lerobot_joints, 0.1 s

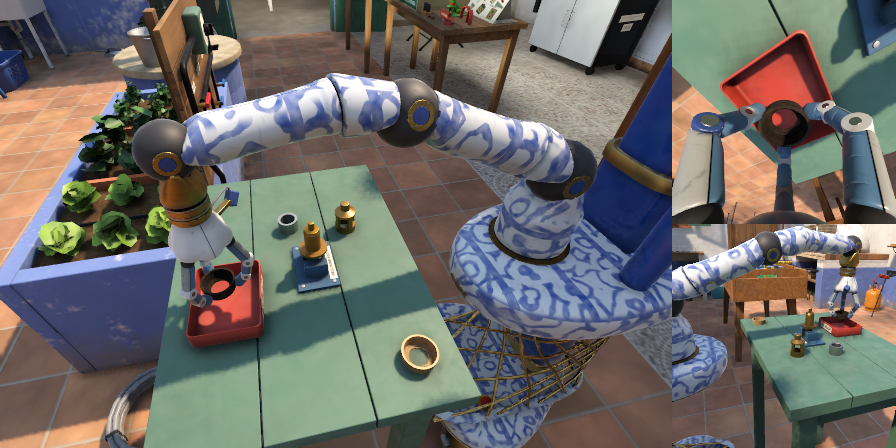R joints 6 60 23 37 -19 86 -109, 690 21 889, 0 1 -100, -45 89 1, 49, tips 0 -32 146, 28 16 146, -29 17 146. Torso joints 429. Base. Camera 572 439 1359, -16 -73 -67, -97 23 -2
{"j1.pos": 5.6, "j2.pos": 59.6, "j3.pos": 23.4, "j4.pos": 37.2, "j5.pos": -19.4, "j6.pos": 85.8, "j7.pos": -108.6, "grip.pos": 35, "thumb_x.pos": 0.0, "thumb_y.pos": -32.0, "thumb_z.pos": 145.8, "index_x.pos": 28.4, "index_y.pos": 16.5, "index_z.pos": 145.8, "middle_x.pos": -28.6, "middle_y.pos": 17.1, "middle_z.pos": 146.0, "t1.pos": 429.1, "forward.pos": 0.0, "left.pos": 0.0, "turn_left.pos": 0.0}

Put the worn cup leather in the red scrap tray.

{"j1.pos": 5.5, "j2.pos": 60.0, "j3.pos": 23.2, "j4.pos": 37.2, "j5.pos": -19.5, "j6.pos": 85.0, "j7.pos": -107.9, "grip.pos": 25, "thumb_x.pos": 0.0, "thumb_y.pos": -17.1, "thumb_z.pos": 140.3, "index_x.pos": 8.9, "index_y.pos": 5.3, "index_z.pos": 138.1, "middle_x.pos": -9.1, "middle_y.pos": 5.5, "middle_z.pos": 138.3, "t1.pos": 429.2, "forward.pos": 0.2, "left.pos": -0.3, "turn_left.pos": 0.0}
